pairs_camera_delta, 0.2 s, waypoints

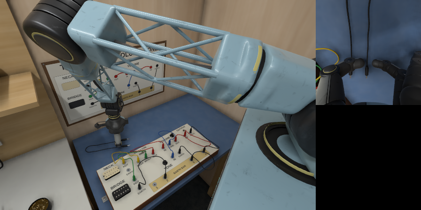R -222 202 944, -2 81 59, -25 -57 78, 18, tips 0 -22 158, 30 123 159, 0 20 160, -30 124 157. Base. Camera 724, 2 -81 -59

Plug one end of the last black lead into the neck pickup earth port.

position x=+17 y=-2 z=+4 rotation rx=+0.1 ry=+0.0 rz=+0.1 grip=+1 thumb thumb_x=+0 thumb_y=+0 thumb_z=+0 index index_x=+0 index_y=+3 index_z=-2 middle middle_x=+0 middle_y=+1 middle_z=+0 ring ring_x=+0 ring_y=+1 ring_z=+0
